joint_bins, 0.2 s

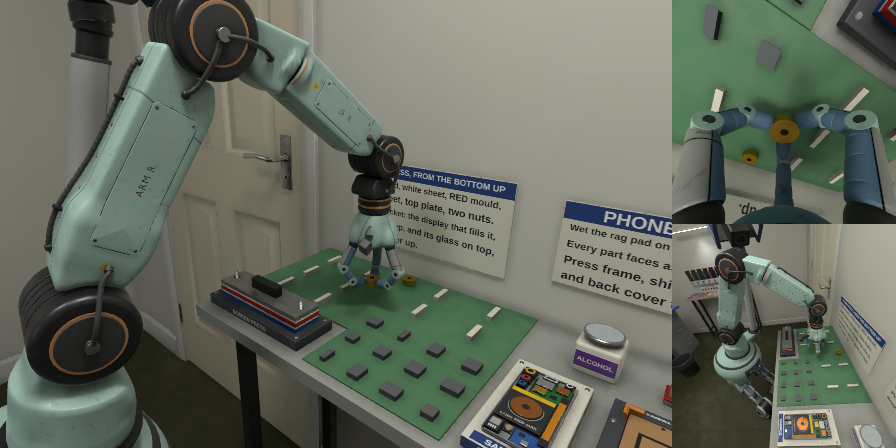R joints -23 11 105 -6 53 -95, 415 172 37, 0 0 -100, -51 86 0, 26, tips 0 -21 131, 18 10 132, -18 10 132. Torso joints 106. Base. Camera 147 -530 422, 25 91 -33, 96 -27 0

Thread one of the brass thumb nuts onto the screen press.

126 103 150 128 131 66 20 128 128 128 128 128 128 128 128 128 128 128 128 128
